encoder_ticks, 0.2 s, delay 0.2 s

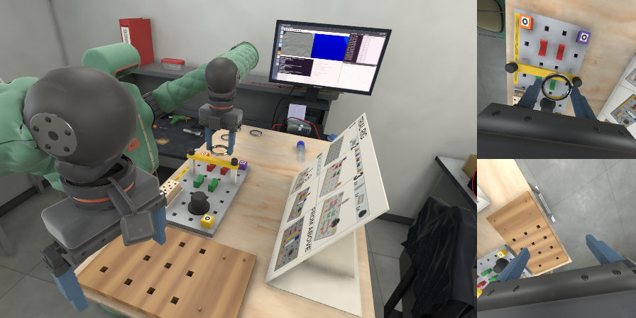R joints -8 116 25 88 115 -105 27, 628 -686 1276, 0 0 -100, -31 -95 0, 110. L joints 122 7 -91 92 -58 92 -8, 607 -234 1215, 0 1 -100, 100 -6 0, 57. Torso joints 553. Base. Camera 817 -861 1581, -20 83 -52, 96 27 6
1952,3367,2336,3050,3362,854,2357,110,3441,2122,1016,3093,1388,3094,1962,57,553,0,0,2048

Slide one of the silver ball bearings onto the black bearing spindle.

1952,3368,2336,3050,3363,854,2357,110,3445,2004,1024,2973,1391,3098,1964,46,553,0,0,2048
